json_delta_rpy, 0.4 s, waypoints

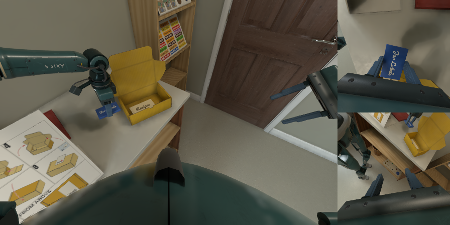R 355 -306 275, 12 71 -69, 88 25 41, 60. L 489 258 121, -9 14 -99, 83 56 0, 54. Base. Head 0 50. Camera 106 0 556, 64 0 -77, 0 -100 0

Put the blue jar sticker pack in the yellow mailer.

{"right": {"position": {"x": 0.1, "y": -0.1, "z": 0.1}}, "left": {"position": {"x": 92.6, "y": -121.7, "z": -9.4}, "rotation": {"roll": -0.2, "pitch": -0.1, "yaw": -1.5}, "grip": 0.40}, "base": {"forward": 0.1, "left": -0.2, "turn_left": 0.0}, "head": {"pan": -0.1, "tilt": -0.1}}
